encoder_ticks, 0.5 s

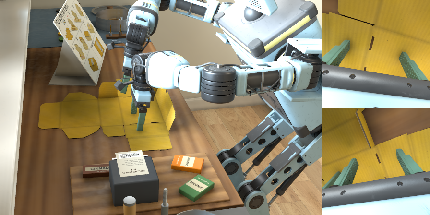R joints 141 31 -110 99 -90 72 -97, 576 -142 53, 24 -1 -97, -25 -97 -6, 85. L joints 129 18 -100 87 88 -79 66, 575 54 16, 14 -1 -99, -6 -100 0, 109. Torso joints 299. Base. Camera 899 1407 823, -26 -84 -48, -96 28 2
3657,2401,797,3178,1024,2866,940,85,3518,2253,914,3035,3052,1149,2796,109,299,0,0,2048

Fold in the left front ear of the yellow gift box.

3669,2424,747,3414,821,2866,1103,100,3502,2240,899,3023,3040,1158,2799,110,299,0,0,2048
